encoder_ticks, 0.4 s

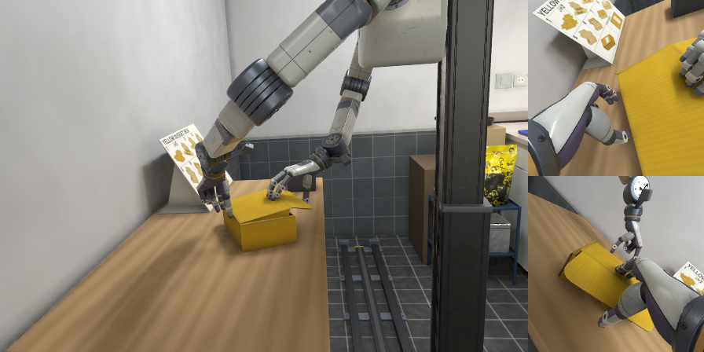R joints 20 43 -91 103 -57 -39 102, 347 -67 885, 34 23 -91, 75 52 41, 96, tips 15 -11 124, 24 104 125, 6 105 125, -12 104 121, -28 103 103. L joints 49 25 -88 71 73 -29 -7, 517 32 888, -15 -8 -99, -62 79 4, 66, tips 15 -7 124, 23 -88 125, 6 -88 125, -10 -40 66, -21 -39 60. Torso joints 938. Base. Camera 109 1154 1275, 24 -94 -24, -97 -23 -7
2272,2541,1010,3215,1395,1601,3211,96,15,-11,124,24,104,125,6,105,125,-12,104,121,-28,103,103,2604,2335,1045,2854,2876,1713,1973,66,15,-7,124,23,-88,125,6,-88,125,-10,-40,66,-21,-39,60,938,0,0,2048

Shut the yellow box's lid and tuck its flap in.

2305,2543,982,3237,1501,1589,3137,96,16,-10,124,24,104,125,6,103,125,-12,104,121,-28,102,104,2587,2336,1050,2837,2931,1746,1883,67,15,-5,124,23,-88,125,6,-88,125,-10,-40,66,-21,-39,60,937,0,0,2048
